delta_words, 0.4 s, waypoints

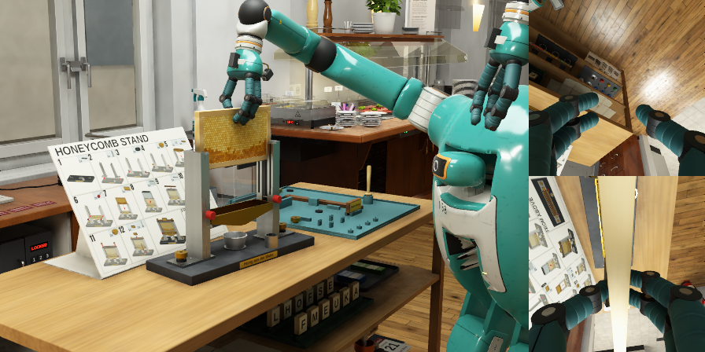R -62 160 1495, -17 95 -26, 74 -5 -67, 8, tips 0 -12 145, 12 13 146, -12 13 147. L 350 115 1057, -27 96 -2, -3 -3 -100, 38, tips 0 28 146, 12 -27 146, -12 -27 147. Base. Camera 480, 0 19 98, 100 0 0

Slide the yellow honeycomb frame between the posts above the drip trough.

R down 56 away 1 tipaway 0 close 8t500520490i500485494m500484493 L right 0 open 1t500500500i500500500m500500500
